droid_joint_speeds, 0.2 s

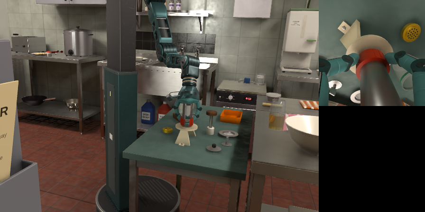R joints 97 29 64 -14 -66 -151, 6 -478 893, 9 15 -98, 54 82 17, 48, tips 0 -32 151, 28 16 152, -28 16 152. Torso joints 803. Base. Camera -675 -1468 1278, 46 85 -26, 88 -47 3

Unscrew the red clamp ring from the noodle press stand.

[0.06, -0.03, 0.05, 0.56, 0.13, -1.16, 0.77, 0.000, 0.000, 0.000, 0.000, 0.000, 0.000, 0.000, 0.000, 0.000, 0.000, 0.000, 0.000, 0.00]
